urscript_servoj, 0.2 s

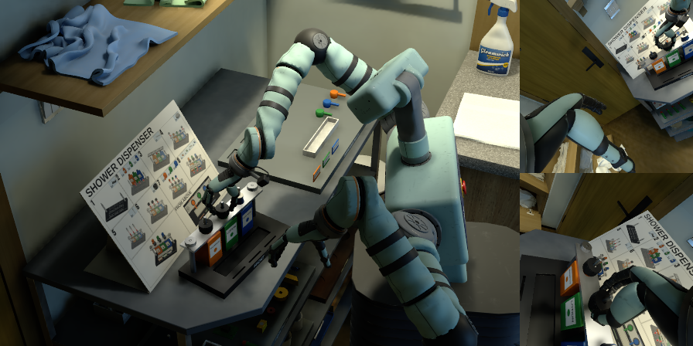R joints 142 37 -114 103 101 -55 99, 528 41 131, -1 0 -100, 97 26 -1, 28, tips 12 19 104, 20 60 105, 5 60 105. L joints 130 131 -62 128 156 -120 72, 301 384 315, 0 0 -100, -100 0 0, 81, tips 13 10 103, 18 -89 104, 3 -90 105. Torso joints 159. Base. Camera 203 1410 1329, 13 -78 -61, -99 -15 -2
servoj([2.4836, 0.6383, -1.9894, 1.7908, 1.7606, -0.9526, 1.7355]) # right
rq_move(167) # right
set_thumb([0.012, 0.019, 0.104]) # right
set_index([0.020, 0.060, 0.105]) # right
set_middle([0.005, 0.060, 0.105]) # right
servoj([2.2724, 2.2939, -1.0850, 2.2353, 2.7204, -2.0956, 1.2625]) # left
rq_move(0) # left
set_thumb([0.013, 0.010, 0.103]) # left
set_index([0.018, -0.089, 0.104]) # left
set_middle([0.003, -0.090, 0.105]) # left
set_torso([0.159])
set_base([0.000, 0.000, 0.0000])

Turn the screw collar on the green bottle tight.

servoj([2.5812, 0.4940, -2.0714, 1.7163, 1.9475, -1.1214, 2.0891]) # right
rq_move(170) # right
set_thumb([0.011, 0.019, 0.104]) # right
set_index([0.021, 0.060, 0.105]) # right
set_middle([0.005, 0.061, 0.105]) # right
servoj([2.2725, 2.2926, -1.0843, 2.2354, 2.7200, -2.0951, 1.2636]) # left
set_base([0.000, 0.000, 0.0002])
